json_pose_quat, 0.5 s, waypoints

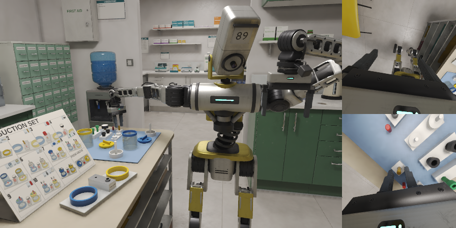R -265 -663 56, 5 9 -99, 87 -49 0, 30. L 360 182 333, 0 0 -100, 0 -100 0, 110. Base. Camera 1141 3 520, -94 -21 -25, -22 98 -1
{"right": {"position": [-0.265, -0.663, 0.056], "rotation": [0.027, -0.862, -0.504, -0.043], "gripper": 0.030}, "left": {"position": [0.360, 0.182, 0.333], "rotation": [0.000, 1.000, 0.000, 0.000], "gripper": 0.110}, "base": [0.000, 0.000, 0.000]}

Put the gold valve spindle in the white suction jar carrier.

{"right": {"rotation": [0.027, -0.863, -0.503, -0.042], "gripper": 0.000}}
